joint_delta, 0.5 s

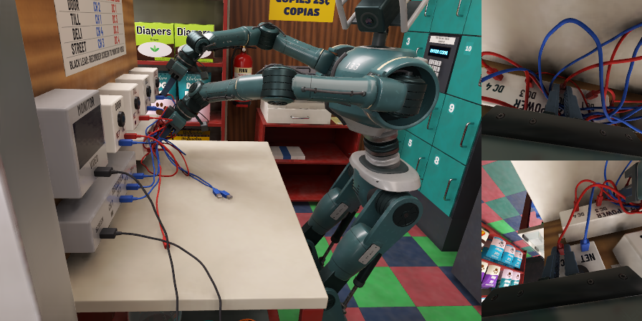R joints 113 25 -117 66 -87 57 -136, 693 -187 206, 57 0 -82, 2 100 1, 11. L joints 93 -1 -111 53 -114 53 -111, 698 -10 86, 67 -1 -74, 1 100 -1, 11. Torso joints 401. Base. Camera 517 1041 456, -8 -92 -38, -100 7 4

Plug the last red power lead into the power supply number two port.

R482482507453508496473489 L500499501499504504497489 B500500500
